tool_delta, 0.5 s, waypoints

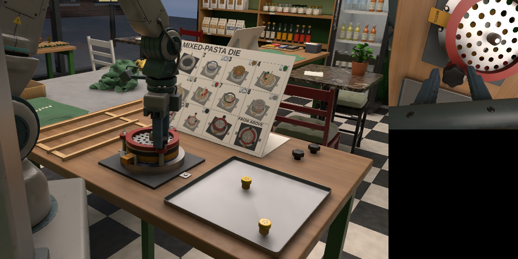R -67 339 803, 0 100 0, 22 0 98, 40. Base. Camera 437, 1 36 93, 100 -3 0

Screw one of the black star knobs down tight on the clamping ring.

R500500500500500482460 B500500500
